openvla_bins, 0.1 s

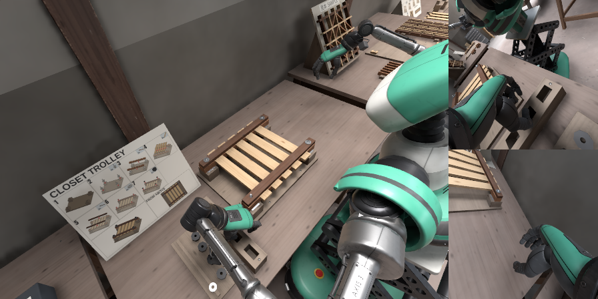R 464 -338 988, 10 68 73, -98 -8 20, 42, tips 15 18 124, 22 76 126, 4 75 125, -13 76 122, -28 78 110. L 56 261 659, 10 67 74, -94 31 -15, 19, tips 17 -23 107, 17 -71 108, 7 -43 74, -10 -40 66, -21 -39 59. Base. Camera 758, -10 -67 -73

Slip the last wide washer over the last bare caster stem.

128 128 128 128 128 128 113 128 128 128 128 128 128 128 128 128 128 128 128 128 128 128 115 146 122 129 133 133 51 128 128 128 128 128 128 128 128 128 128 128 128 128 128 128 128 128 128
